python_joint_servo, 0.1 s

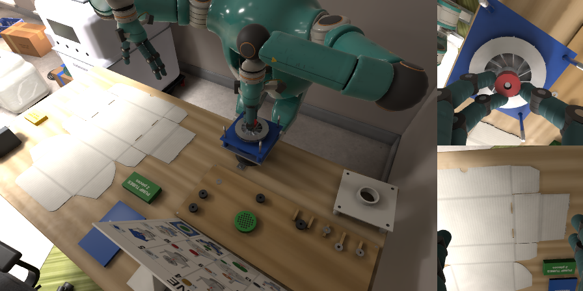R joints 116 77 -43 114 112 -115 -19, 439 -221 957, 0 0 -100, 0 100 0, 126, tips 0 -75 146, 12 74 147, -12 74 147. L joints 122 72 -61 123 108 -99 -70, 420 146 883, 1 0 -100, 88 47 0, 17, tips 0 18 144, 12 -23 147, -12 -9 145. Torso joints 294. Base. Camera 882 392 1406, -51 -40 -77, -55 83 -7
right.servo_j([2.020, 1.347, -0.755, 1.989, 1.958, -2.004, -0.330])
right.gripper.move(0.126)
right.move_thumb(0.000, -0.075, 0.146)
right.move_index(0.012, 0.074, 0.147)
right.move_middle(-0.012, 0.074, 0.147)
left.servo_j([2.123, 1.249, -1.072, 2.154, 1.887, -1.725, -1.220])
left.gripper.move(0.017)
left.move_thumb(0.000, 0.018, 0.144)
left.move_index(0.012, -0.023, 0.147)
left.move_middle(-0.012, -0.009, 0.145)
torso.move(0.294)
base.move(0.000, 0.000, 0.000)

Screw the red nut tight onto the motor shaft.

right.servo_j([2.023, 1.345, -0.755, 1.992, 1.960, -2.005, -0.324])
left.servo_j([2.122, 1.263, -1.068, 2.165, 1.897, -1.731, -1.225])
left.gripper.move(0.032)
left.move_thumb(0.000, 0.026, 0.145)
left.move_index(0.012, -0.029, 0.147)
left.move_middle(-0.012, -0.024, 0.146)
